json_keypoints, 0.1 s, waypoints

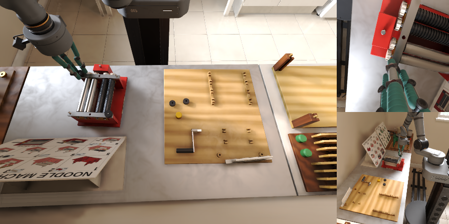R 384 -237 118, 1 0 -100, 57 82 1, 24. Base. Camera 764 80 632, -37 3 -93, 3 100 2
{"arm": {"points": [382.8, -237.2, 238.5, 371.5, -255.2, 118.3, 396.5, -218.7, 118.7]}, "base": [0.0, 0.0, 0.000]}

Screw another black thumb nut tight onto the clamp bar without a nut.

{"arm": {"points": [382.6, -237.1, 239.0, 368.9, -259.4, 118.8, 399.2, -214.2, 119.2]}, "base": [0.0, -0.5, 0.000]}
